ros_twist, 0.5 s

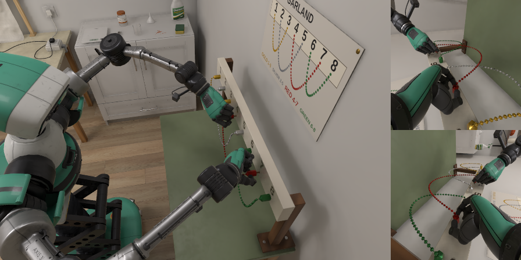R 691 -195 246, 79 -3 -61, -5 99 -12, 4, tips 19 33 107, 18 59 108, 7 45 63, -10 43 56, -22 42 51. L 690 43 246, 78 4 -62, 5 99 12, 4, tips 18 -33 107, 18 -59 108, 7 -46 63, -10 -43 55, -22 -42 51. Base. Camera 473 -562 869, 10 67 -73, 99 -17 -2

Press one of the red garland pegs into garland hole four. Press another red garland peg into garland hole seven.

right_twist: {linear: {x: 0.012, y: -0.002, z: 0.000}, angular: {x: 0.00, y: 0.00, z: 0.00}}
right_gripper: {position: 0.000}
right_thumb: {thumb_x: -0.001, thumb_y: 0.000, thumb_z: 0.000}
right_index: {index_x: -0.001, index_y: 0.000, index_z: 0.002}
right_middle: {middle_x: 0.000, middle_y: 0.000, middle_z: -0.002}
right_ring: {ring_x: 0.000, ring_y: 0.000, ring_z: 0.000}
right_little: {little_x: 0.000, little_y: 0.000, little_z: 0.000}
left_twist: {linear: {x: 0.012, y: 0.001, z: 0.000}, angular: {x: 0.00, y: 0.00, z: 0.00}}
left_gripper: {position: 0.000}
left_thumb: {thumb_x: 0.000, thumb_y: 0.000, thumb_z: 0.000}
left_index: {index_x: 0.000, index_y: 0.000, index_z: 0.000}
left_middle: {middle_x: 0.000, middle_y: 0.000, middle_z: 0.000}
left_ring: {ring_x: 0.000, ring_y: 0.000, ring_z: 0.000}
left_little: {little_x: 0.000, little_y: 0.000, little_z: 0.000}
cmd_vel: {linear: {x: 0.000, y: 0.000}, angular: {z: 0.000}}
